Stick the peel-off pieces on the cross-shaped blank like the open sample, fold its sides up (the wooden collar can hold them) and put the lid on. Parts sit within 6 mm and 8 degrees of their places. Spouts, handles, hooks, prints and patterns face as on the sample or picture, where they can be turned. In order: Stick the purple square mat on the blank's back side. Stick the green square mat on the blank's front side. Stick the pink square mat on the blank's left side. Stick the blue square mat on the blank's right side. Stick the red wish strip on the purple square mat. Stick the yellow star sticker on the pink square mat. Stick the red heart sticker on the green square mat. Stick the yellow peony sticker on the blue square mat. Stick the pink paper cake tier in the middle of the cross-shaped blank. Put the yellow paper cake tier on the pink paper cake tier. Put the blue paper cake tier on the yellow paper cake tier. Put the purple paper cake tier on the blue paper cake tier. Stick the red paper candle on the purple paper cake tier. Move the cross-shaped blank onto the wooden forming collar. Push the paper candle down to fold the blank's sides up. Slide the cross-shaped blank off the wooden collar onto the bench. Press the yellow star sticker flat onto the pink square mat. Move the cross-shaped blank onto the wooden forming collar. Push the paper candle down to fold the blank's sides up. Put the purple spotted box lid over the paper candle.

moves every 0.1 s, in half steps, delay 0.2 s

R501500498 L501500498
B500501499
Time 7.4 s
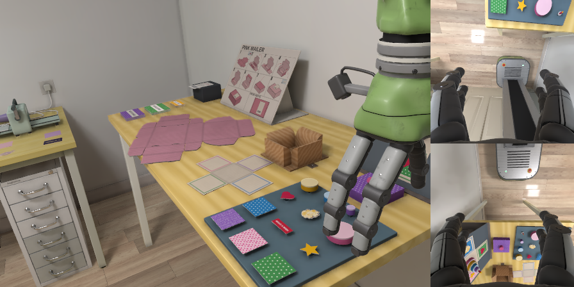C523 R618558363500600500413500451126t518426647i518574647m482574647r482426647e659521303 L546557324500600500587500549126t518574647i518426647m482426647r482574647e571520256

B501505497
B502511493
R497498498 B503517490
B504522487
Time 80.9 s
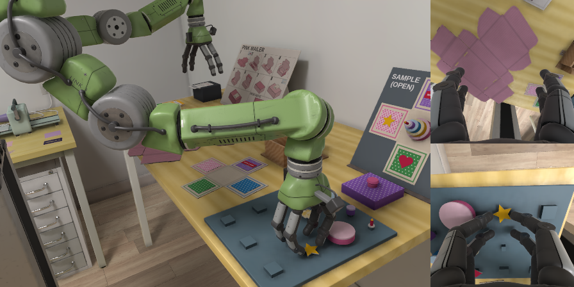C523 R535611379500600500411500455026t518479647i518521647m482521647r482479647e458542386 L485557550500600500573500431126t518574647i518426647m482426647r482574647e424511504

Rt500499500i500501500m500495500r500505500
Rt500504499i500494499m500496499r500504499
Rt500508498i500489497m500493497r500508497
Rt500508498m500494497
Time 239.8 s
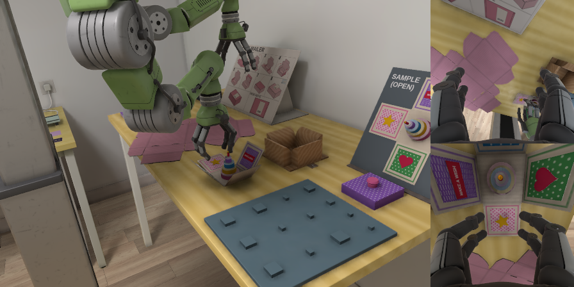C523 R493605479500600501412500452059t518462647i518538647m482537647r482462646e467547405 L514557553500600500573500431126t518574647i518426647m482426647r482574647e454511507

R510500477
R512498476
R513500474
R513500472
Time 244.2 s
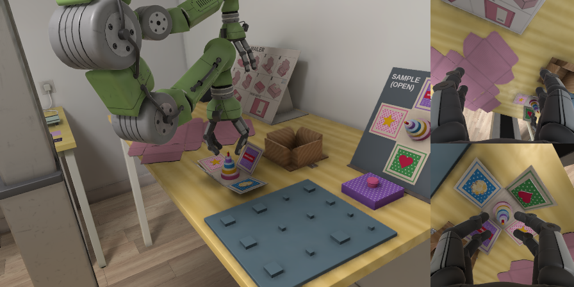C523 R502596463501600500405501531041t518471646i518528646m482528646r482472646e465547396 L514557553500600500573500431126t518574647i518426647m482426647r482574647e454511507

R498500498502572500500i500502501m500502501r500498501
R498498498500554500500i500505501m500505501
R498498498500534500500t500499500
R500500498500518500500
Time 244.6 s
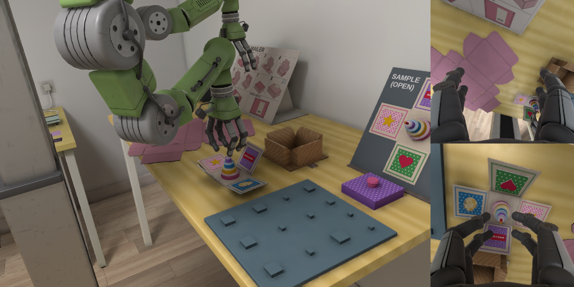C523 R501596464500600500437500578038t518472647i518526646m482526646r482474646e465548397 L514557553500600500573500431126t518574647i518426647m482426647r482574647e454511507

R500500498500510500500
hold
hold
R496516497500500500500
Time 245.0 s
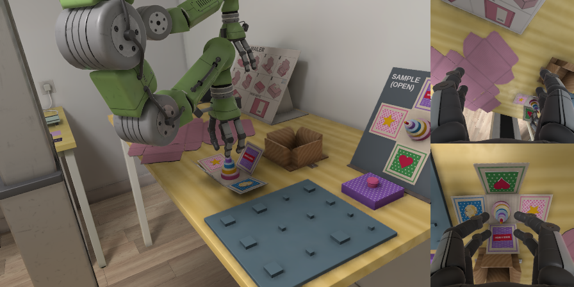C523 R501596464500600500453500588042t518471647i518529647m482529647r482471647e465549397 L514557553500600500573500431126t518574647i518426647m482426647r482574647e454511507

R497536495500502500500
R499552496
R499556496502502500500
R499548496500504500500
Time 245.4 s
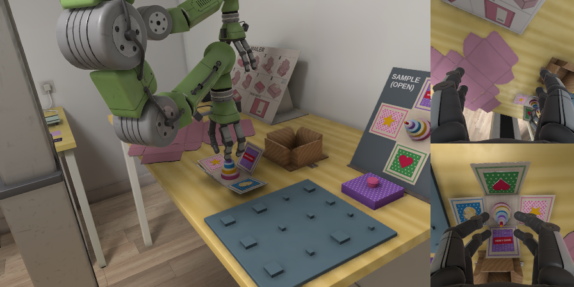C523 R501600463500600500453500588042t518471647i518529647m482529647r482471647e465549396 L514557552500600500573500431126t518574647i518426647m482426647r482574647e454511507

R498532498
R498516500
hold
hold
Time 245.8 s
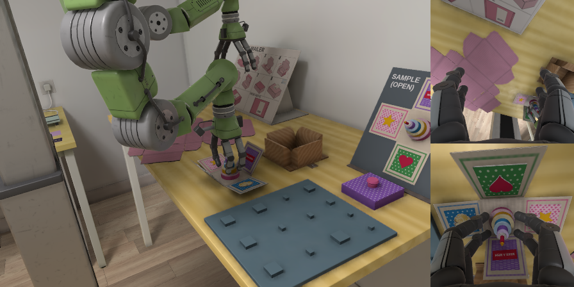C523 R501610463500600499455501589042t518471647i518529647m482529647r482471647e464550395 L514557552500600500573500431126t518574647i518426647m482426647r482574647e454511507

Rt500503500i500497500m500497500r500503500
Rt500505500i500495500m500495500r500505500
Rt500505500i500495500m500495500r500505500
Rt500505500i500495500m500495500r500505500
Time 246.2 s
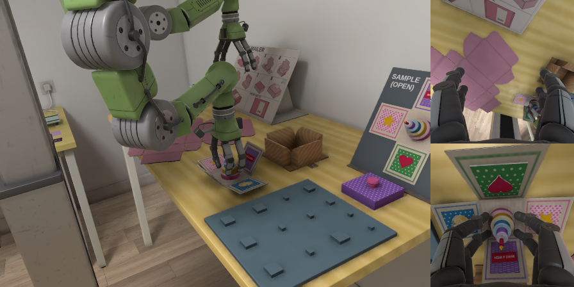C523 R501611463500600499455501589039t518472647i518528647m482528647r482472647e464550395 L514557552500600500573500431126t518574647i518426647m482426647r482574647e454511507

Rt500505500i500495500m500495500r500505500
Rt500505500i500495500m500495500r500505500
Rt500505500i500495500m500495500r500505500
Rt500503500i500498500m500499500r500501500
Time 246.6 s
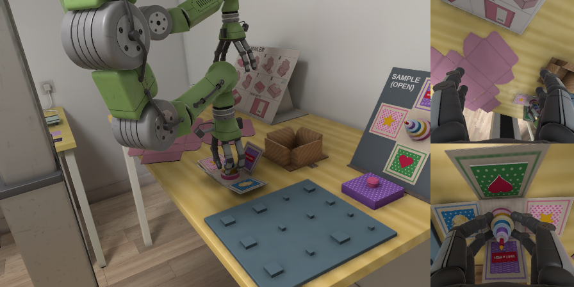C523 R501611463500600500455500589027t518479647i518522647m482522647r482478647e464550395 L514557553500600500573500431126t518574647i518426647m482426647r482574647e454511507

Rt500504499i500493498m500493498r500507498
Rt500508496i500487495m500487495r500513495
Rt500512495i500482493m500482493r500518493
R498500498
Rm500485494r500516494
R498500498i500485494
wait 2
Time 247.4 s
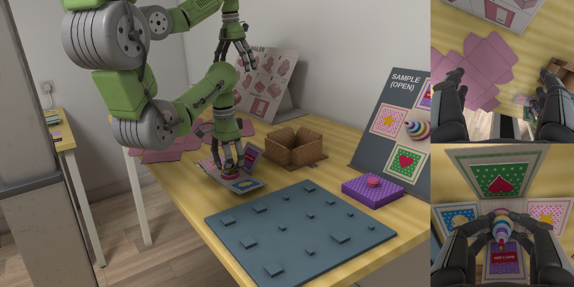C523 R501611463500600499455501589020t519482646i518518646m482519646r482481646e464550395 L514557553500600500573500431126t518574647i518426647m482426647r482574647e454511507

R500482498
R500462498
R498438500
R500422500
R504412501
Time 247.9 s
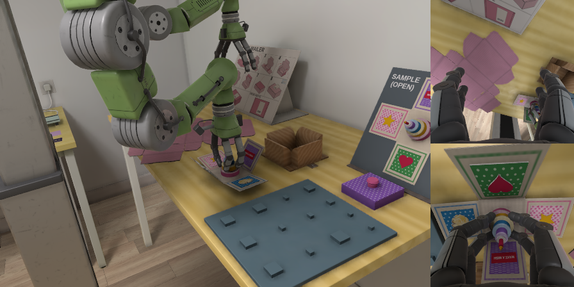C523 R501607463500600500455500589020t519482646i518518646m482518646r482481646e464550395 L514557553500600500573500431126t518574647i518426647m482426647r482574647e454511507

R513414504
R534428514500498500500
R557446526
R572470532
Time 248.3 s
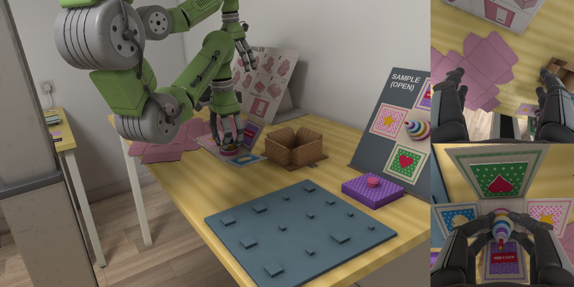C523 R503588464500600500455500589020t519482646i518518646m482518646r482481646e467546400 L514557552500600500573500431126t518574647i518426647m482426647r482574647e454511507

R580488534
R582496534
R582498534
R582498534
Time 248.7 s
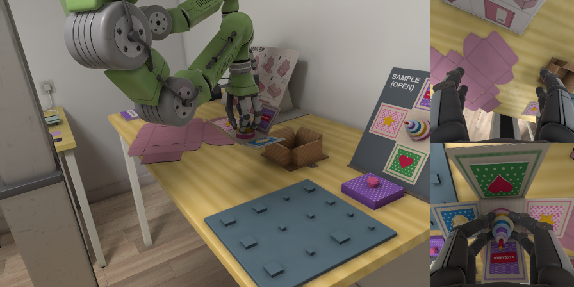C523 R517583470500600500454500589020t519482646i518518646m482518646r482481646e475543409 L514557553500600500573500431126t518574647i518426647m482426647r482574647e454511507

R580498534
R580498534
R580500532502498498500
R570510528
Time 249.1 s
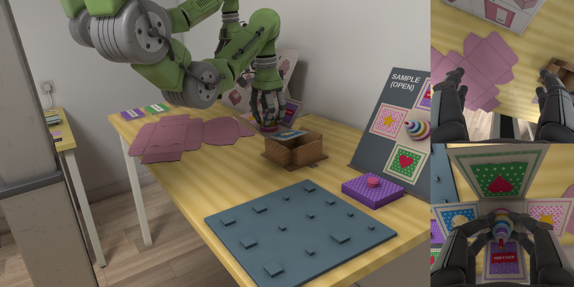C523 R534583478500600499454500589020t519482646i518518646m482518646r482481646e486538420 L514557553500600500573500431126t518574647i518426647m482426647r482574647e454511507

R557518524
R534522514
R513520506
R500514500
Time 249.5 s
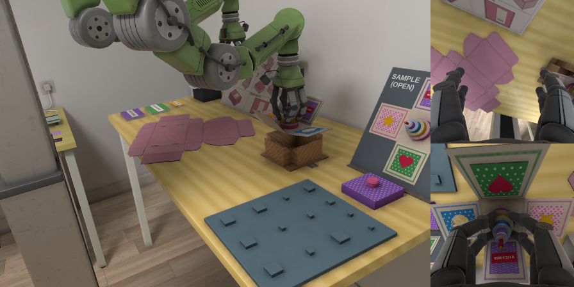C523 R551586485499600499453500589020t519482646i518518646m482518646r482481646e498531429 L514557553500600500573500431126t518574647i518426647m482426647r482574647e453511507

hold
R498500498
hold
hold
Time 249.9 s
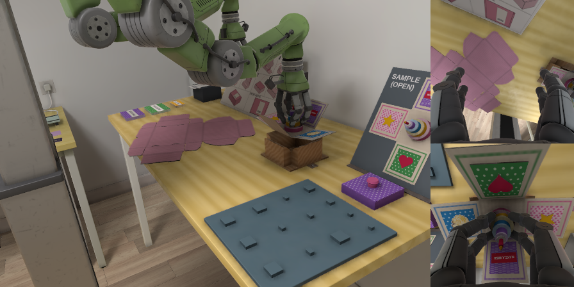C523 R552588485500600500453500589020t519482646i518518646m482518646r482481646e498531429 L514557553500600500573500431126t518574647i518426647m482426647r482574647e453511506

hold
hold
R496508497500502500500
R497520495
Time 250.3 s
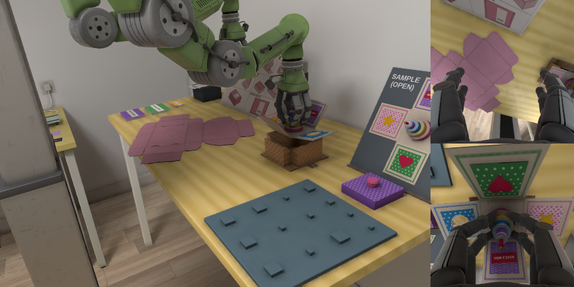C523 R552588485500600500453500589020t519482646i518518646m482518646r482481646e498531429 L514557553500600500573500431126t518574647i518426647m482426647r482574647e453511507

R499524496500502500500
R498522498
R498518498
R498512498
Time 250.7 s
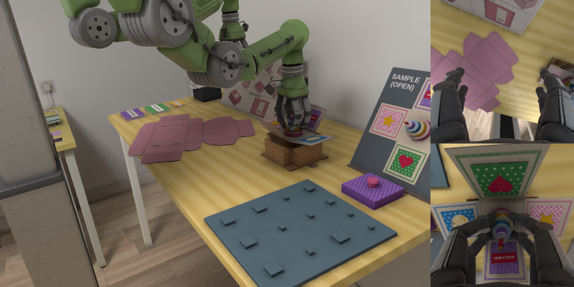C523 R552593485500600500455500589020t519482646i518518646m482518646r482481646e498532429 L514557553500600500573500431126t518574647i518426647m482426647r482574647e453511507

R498506498
R498504498t499508497i501489496m501489497r501512496
Rt500503499i500496499m500496499r500504499
Rt500499500i500501500m500501500r500499500
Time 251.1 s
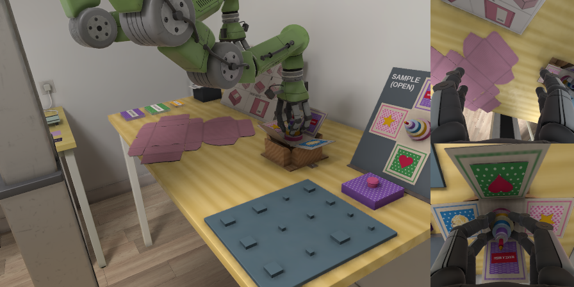C523 R552595485500600500455500589020t519482646i518518646m482519646r482481646e498532429 L514557553500600500573500431126t518574647i518426647m482426647r482574647e453511507

Rt500499500i500501500r500499500
Rt500498500i500501500m500501500r500498500
Rt500498500i500502500m500502500r500498500
Rt500494500i500506500m500506500r500494500
Rt500493500i500507500m500507500r500494500
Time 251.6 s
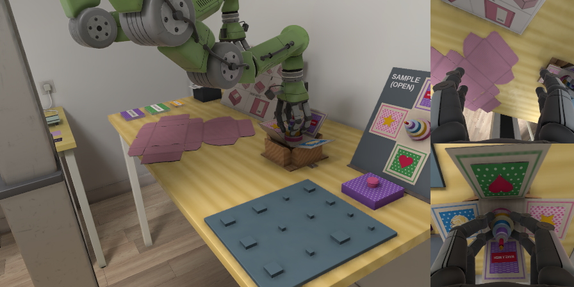C523 R552596485500600500455500589025t519479646i518520646m482521646r482479646e498532429 L514557553500600500573500431126t518574647i518426647m482426647r482574647e453511507

Rt500495500m500505500
Rr500498500
R498496498i500501500
R498484498
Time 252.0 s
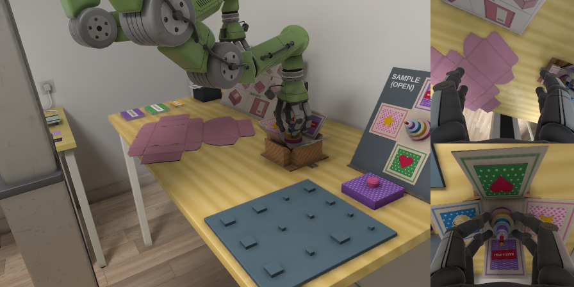C523 R552595485500600500455500589037t519473646i518526646m482527646r482473647e498532429 L514557553500600500573500431126t518574647i518426647m482426647r482574647e453511507

R498468498500500498500t500502500i500498500m500498500r500503500
R499454496506500491500t500504500i500495500m500496500r500505500
R499444496509498481500t500504500
R502444498512498476500t500504500i500495500m500496500r500505500
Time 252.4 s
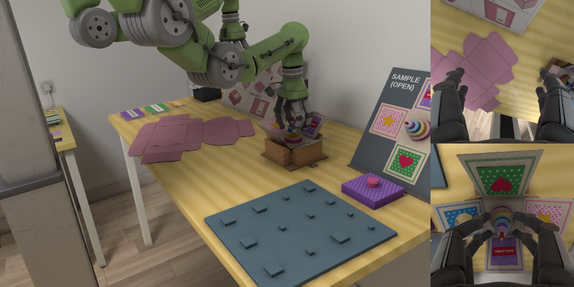C523 R552591485501600501455500589037t519474646i518527646m482526646r482474647e497533428 L514557553500600500573500431126t518574647i518426647m482426647r482574647e453511507

R510452504513498474500t500504500i500495500m500496500r500504500
R513468504510498479500t500504500m500496500
R511486506506500487500i500496499m500496499r500505499
R510496504505500493500i500499500m500499500r500501500
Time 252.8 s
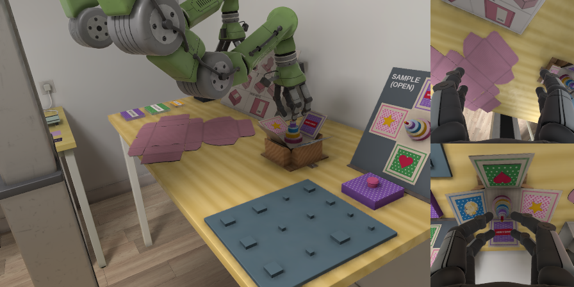C523 R553581486517598509454500589027t519478646i518521646m482522646r482479647e492536424 L514557552500600500573500431126t518574647i518426647m482426647r482574647e453511507

R506498501t500502499i500496499m500497499r500504499
Rt500506498i500491497m500491498r500509497
Rt500500501i500501501m500500501r500499501
Ri500503501r500497501
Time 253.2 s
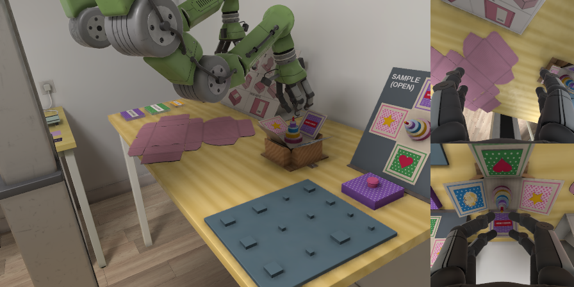C523 R556579487523597512453500588020t519482646i518517646m482519646r482483646e491537423 L514557553500600500573500431126t518574647i518426647m482426647r482574647e454511507

hold
hold
R498510498t500502499i500498500m500498500r500502500
R496518497t500505499i500495499m500494499r500505499
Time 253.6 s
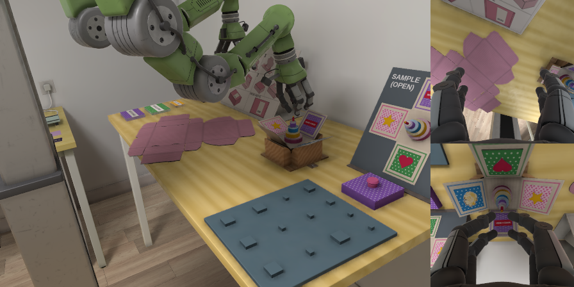C523 R556579487523597512453500588020t519482647i518518646m482518647r482482646e491537423 L514557552500600500573500431126t518574647i518426647m482426647r482574647e453511507

R494520497t500502500i500499500m500498500r500502500
R496516497t500502499i500498499m500497499r500503499
R498512498t500499500i500501500m500501500r500499500
R500508498
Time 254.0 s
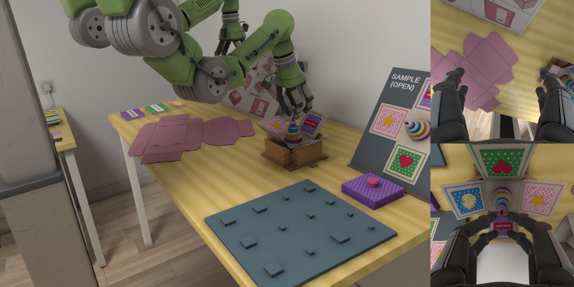C523 R555582487523597512453500588014t519485646i518515646m482515646r482485646e490538423 L514557553500600500573500431126t518574647i518426647m482426647r482574647e454511507

Ri500501501r500499501
R498500498
hold
Rt500504500i500496500m500496500r500505500
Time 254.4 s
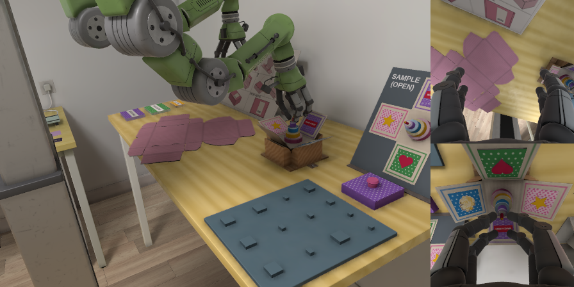C523 R555585487523597512453500588016t519484646i518517646m482516646r482484647e490538422 L514557553500600500573500431126t518574647i518426647m482426647r482574647e454511507

Ri500495500
Rt500504500i500495500r500505500
Rt500504500i500495500m500496500r500505500
Rt499504500i500495500m500496500r500505500
Rt499504500i500495500m500496500r500505500
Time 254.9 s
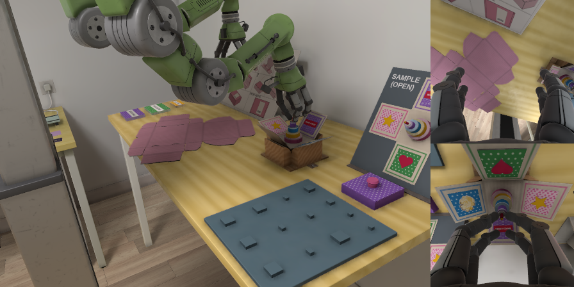C523 R555585487523597512453500588009t519488646i518513647m482513646r482488647e490538422 L514557553500600500573500431126t518574647i518426647m482426647r482574647e454511507

Rt500502500i500495500m500496500r500505500
Rt500499500i500500499m500496500
Ri500500499m500496500
Rt500504498i500494497m500496498r500505497
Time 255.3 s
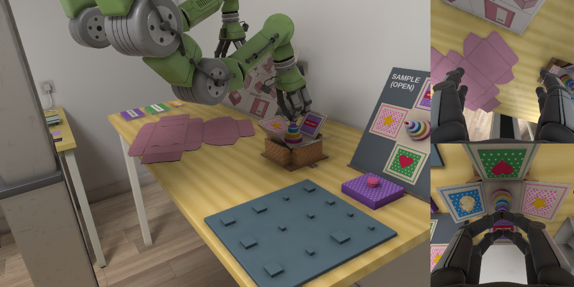C523 R555585487523597512453500588002t518491647i518509647m482509646r482493647e490538422 L514557553500600500573500431126t518574647i518426647m482426647r482574647e454511507

Rt500508497i500488496m500492496r500510495
Rt500509497i500488495m500491495r500511494
Ri500489496r500510495
Rt500507497
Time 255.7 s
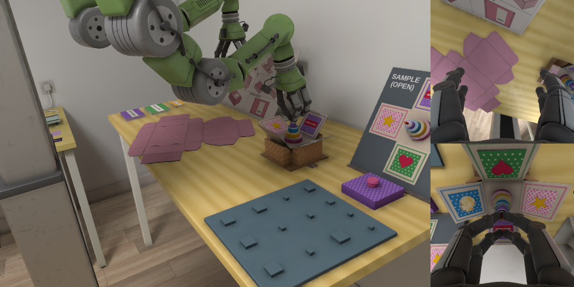C523 R555585487523597512453500588000t518491646i518507646m482507646r482495646e490538422 L514557553500600500573500431126t518574647i518426647m482426647r482574647e454511507

Rt500506497i500491496m500493497r500508496
Rt500503499i500494498m500496499r500505498
Rm500497499
R498500498
R498504498r500505498
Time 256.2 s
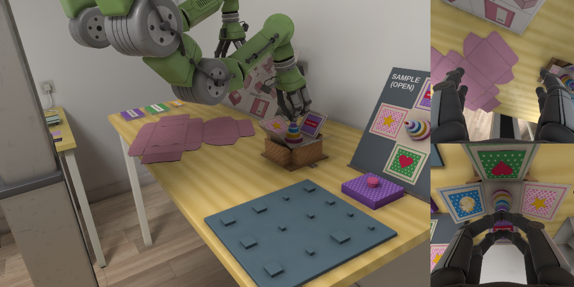C523 R555585487523597512453500588000t518491647i518507647m482507646r482495646e490538422 L514557553500600500573500431126t518574647i518426647m482426647r482574647e454511507

R498510498
R500512498
R500514498
R498516498
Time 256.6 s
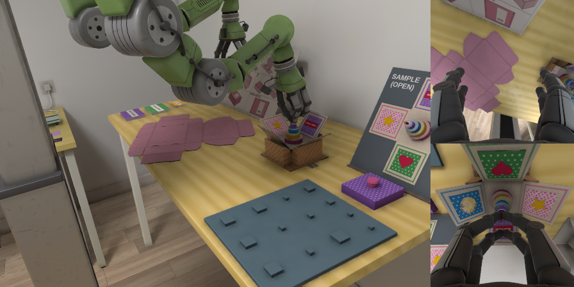C523 R555586487523597512453500588001t518491647i518507647m482508646r482495646e490539422 L514557553500600500573500431126t518574647i518426647m482426647r482574647e454511507

R498518498t500505498m500495498
R500518498t500506497i500493497m500494497r500507497
R500522498i500492497m500493497
R500524498t500507497i500491496m500492496r500509496
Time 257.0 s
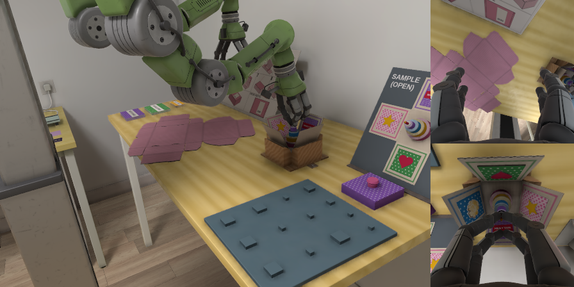C523 R555589487523597512453500588000t518491647i518507646m482508646r482495646e490539422 L514557552500600500573500431126t518574647i518426647m482426647r482574647e454511507

R501524496i500490496m500491496
R501528496i500491496
R502520498t500507497i500490496r500509496
R498516498t500505498i500493497m500495498r500506497
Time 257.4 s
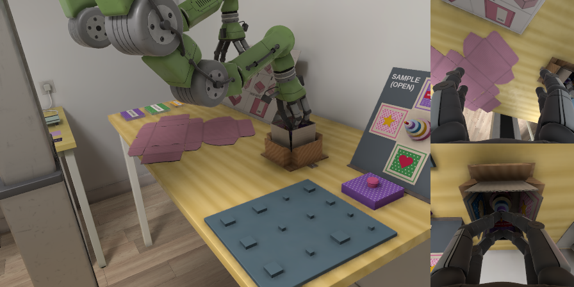C523 R555594487523597512453500588000t518491646i518507646m482507646r482495646e490540422 L514557553500600500573500431126t518574647i518426647m482426647r482574647e454511507

R498512498t500503499i500495498m500497499r500504498
R498512498
R498510498i500498500
R501510496t500503499i500498500m500495498r500506498
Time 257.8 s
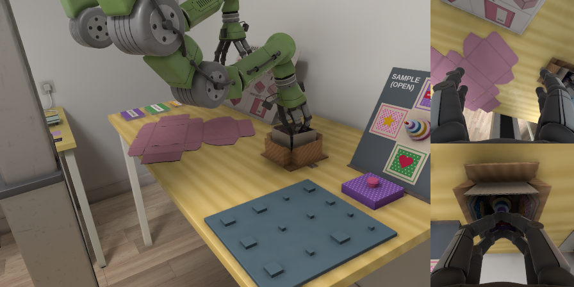C523 R556597487523597512453500588000t519493646i518504645m482508646r482495646e490540422 L514557553500600500573500431126t518574647i518426647m482426647r482574647e453511507

Ri500497499m500494497r500507497
Rt500504499i500496499m500493497r500508497
Rt500504498r500508496
R502504498m500493497
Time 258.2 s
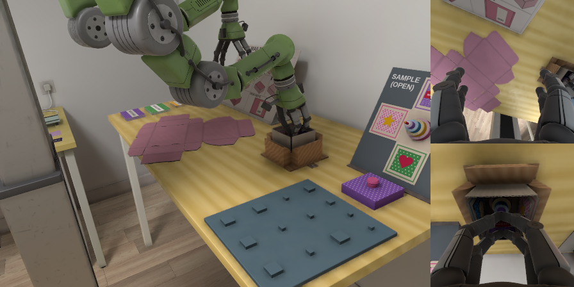C523 R555597487523597512453500588000t519493646i518504645m482508646r482495646e490540422 L513557552500600500573500431126t518574647i518426647m482426647r482574647e454511507

R502500498t500504498
R500498498t500502499i500498499m500496498r500504498
Rt500500501i500501500m500501500r500497500
Rt500494501i500508501m500506501r500491501
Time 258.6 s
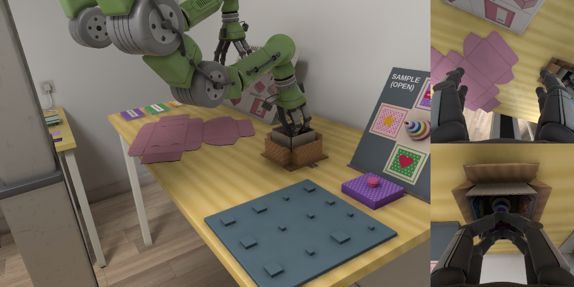C523 R555597487523597512453500588000t519493646i518504645m482507646r482496646e490540422 L514557553500600500573500431126t518574647i518426647m482426647r482574647e454511507

Rt500494500i500509501m500506500r500491500
hold
Rt500497500m500503500
R500498498i500502500
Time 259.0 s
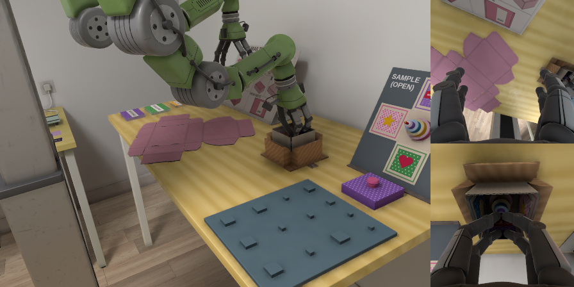C523 R556597487523597512453500588005t519489647i518510646m482511646r482489647e490540422 L514557553500600500573500431126t518574647i518426647m482426647r482574647e454511507

hold
R498488498
R498472498
R496452497497500506500t500494500i500506500m500506500r500494500
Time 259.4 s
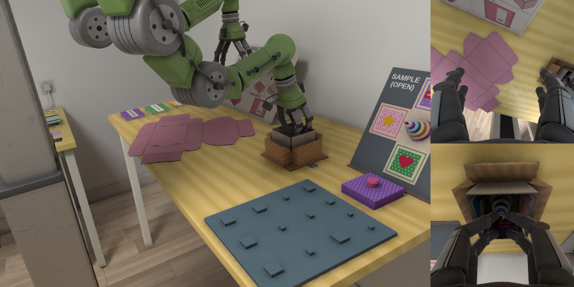C523 R556597487523597512453500588012t519486646i518514646m482514646r482486646e490540422 L514557553500600500573500431126t518574647i518426647m482426647r482574647e454511507

R493434495491500515500t500488500i500512500m500512500r500488500
R482434489488500522500t500484500i500517500m500516500r500484500
R465452482486500526500t500482500i500519500m500519500r500482500
R459472479486500524500t500482500i500519500m500519500r500481500
